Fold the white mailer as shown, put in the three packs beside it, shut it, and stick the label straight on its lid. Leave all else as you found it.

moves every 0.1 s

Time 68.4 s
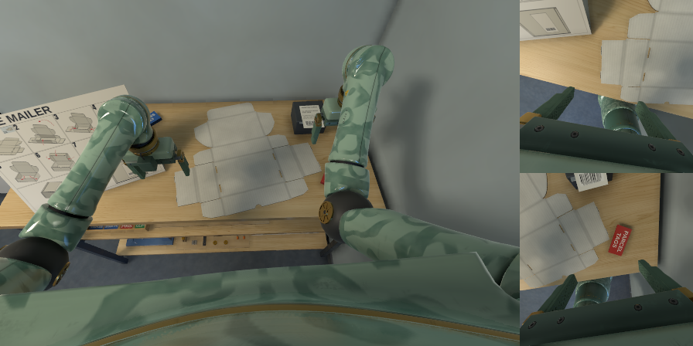C558 R551622353500600500600500508110e538594287 L435636332500600499600500507110e408596268

hold
R501500499
R504500499500500498500
R510502497499500494500
R516503496499500490500 L500499499
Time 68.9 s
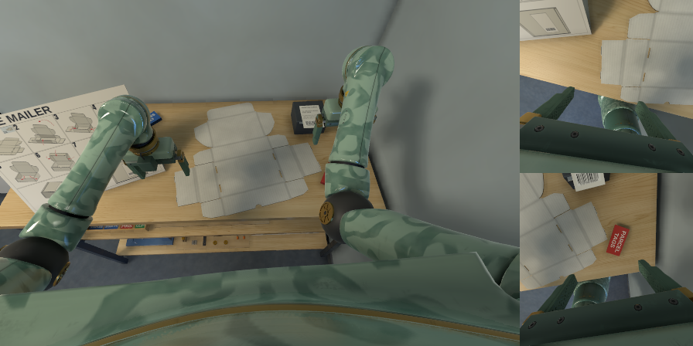C558 R553623352503600500600497508110e538595286 L435636333500600499600500507110e408596268

R522503494498501486500e502504495
R529502493498501481500e501504494
R534500491498500477500e502506493
R540496491498500473500e505508491
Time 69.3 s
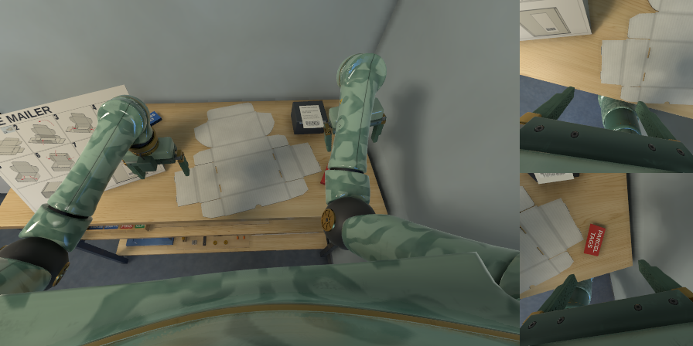C558 R565624349529596497596472507110e539597284 L435636332500600499600500507110e408596268

R543490491498499470500e506508490
R545483491498498466500e507509488
R544474493499497462500e508510486
R540465496500495459500e508511485
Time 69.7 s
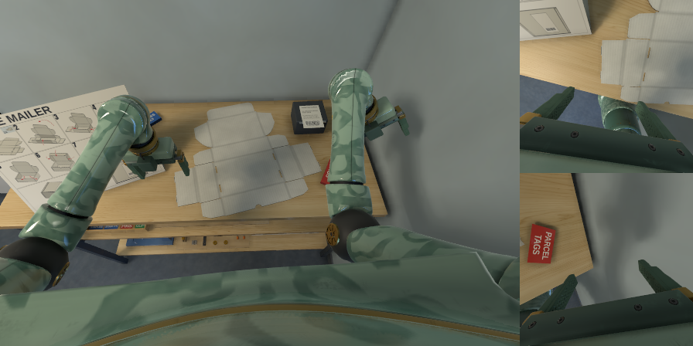C558 R583617346569572496572431510110e542600279 L435636332500600499600500507110e408596268

R532456499500492457500e509511483
R521448504500489455500e510511481
R507441509500485453500e511511480
R490439514500482452500e511511480
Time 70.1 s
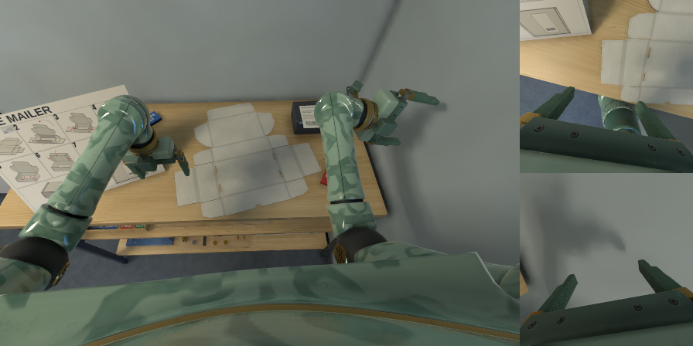C558 R592597347598517509515403517110e546605272 L435636332500600499600500507110e408596268

R472440519498479453500e511510480
R456446523496476455500e511508481
R444454525493475457500e511507482
R436465526490475460500e511506485
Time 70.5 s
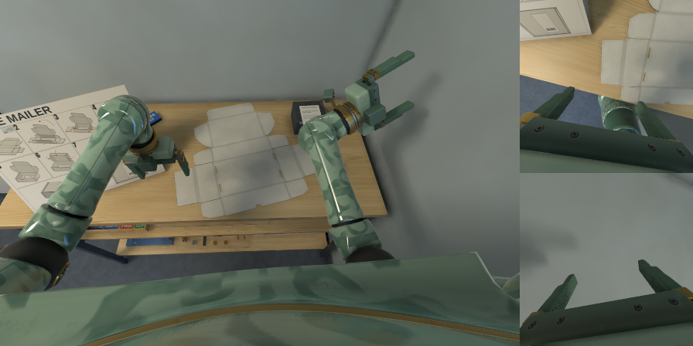C558 R576575356581458541449415516110e550608265 L435636332500600499600500507110e408596268

R433474528488476463500e510505489
R433482528486478465500e509503493
R436488527484481466500e508502497
R439493526484483468500e507500500
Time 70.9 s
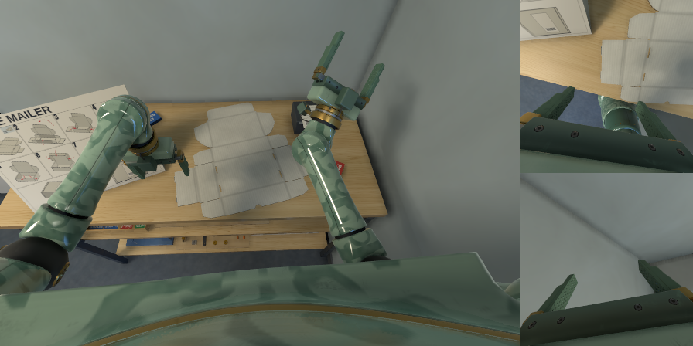C558 R549566368537439570412454507110e553609261 L435636332500600499600500507110e408596268

R442496524484484469500e507499503
R443498520486484468500e506499505
R444501515487484467500e506499506
R445506509489484467500e505499506
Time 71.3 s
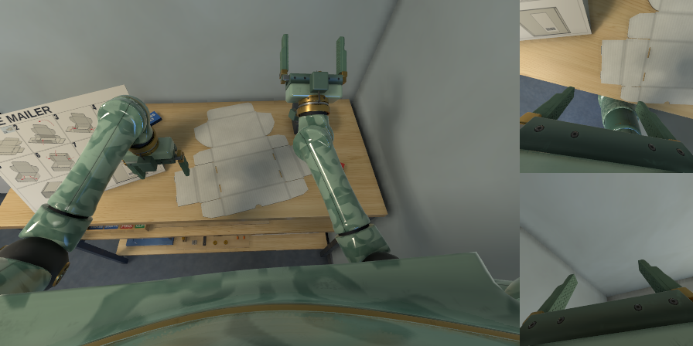C558 R525566377494449586400497491110e554609263 L435636332500600499600500507110e408596268

R446509502491483467500
R449513496493482467500
R452516491494482466500e506498507
R456519485496482466500e503498507
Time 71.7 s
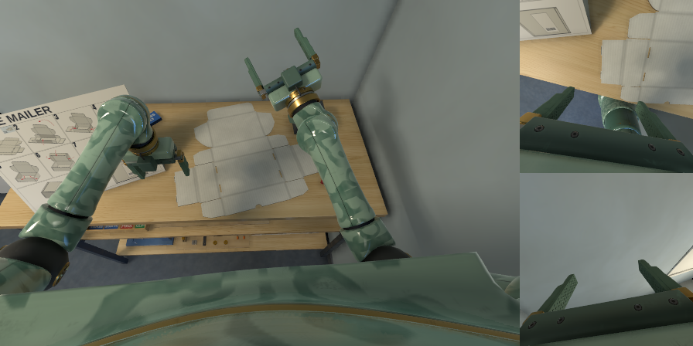C558 R503571376454471584415540466110e556608266 L435636332500600499600500507110e408596268

R461521480498481467500e503498506
R467523476500480467500e505498507
R473524474501480468500e505497508
R479525472502481469500e505497508
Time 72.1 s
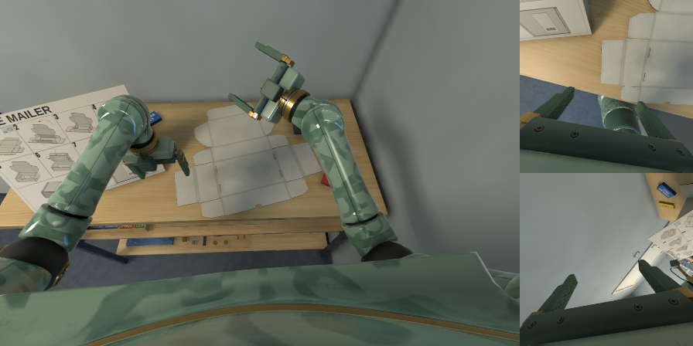C558 R489581367426501568453571448110e557608268 L435636332500600499600500507110e408596268

R485525471504481470500e504497507
R491525470505480471500e504498507
R497524471505480472500e504498507
R502522473505481473500e503497507
